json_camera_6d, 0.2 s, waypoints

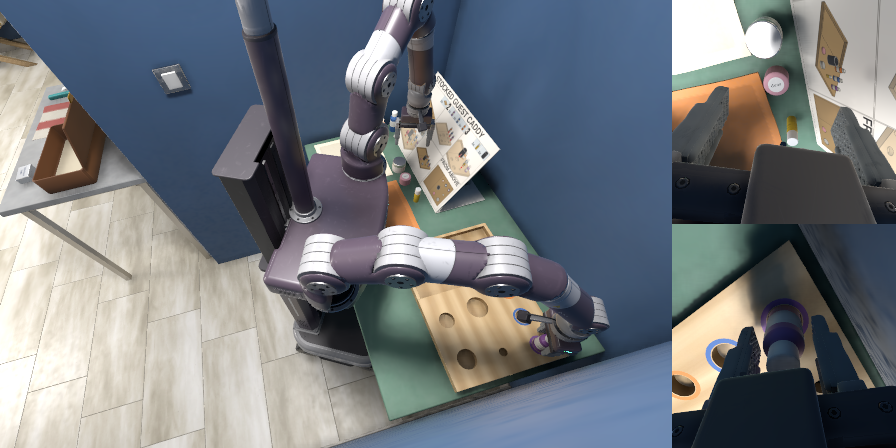R 545 304 834, 18 55 82, -14 84 -53, 48. L 265 -289 1116, 8 54 84, 98 9 -15, 94. Base. Camera 973, -7 -54 -84
{"right": {"position": [0.545, 0.304, 0.834], "rotation": [0.973, 0.024, -0.228, -0.144, 0.838, -0.527], "gripper": 0.048}, "left": {"position": [0.265, -0.289, 1.116], "rotation": [0.157, -0.834, 0.529, 0.985, 0.091, -0.148], "gripper": 0.094}, "base": [0.000, 0.000, 0.000]}

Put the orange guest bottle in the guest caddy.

{"right": {"position": [0.539, 0.293, 0.816], "rotation": [0.973, 0.028, -0.230, -0.148, 0.837, -0.527], "gripper": 0.048}, "left": {"position": [0.247, -0.326, 1.147], "rotation": [0.117, -0.840, 0.530, 0.991, 0.062, -0.120], "gripper": 0.094}, "base": [0.000, 0.000, 0.000]}
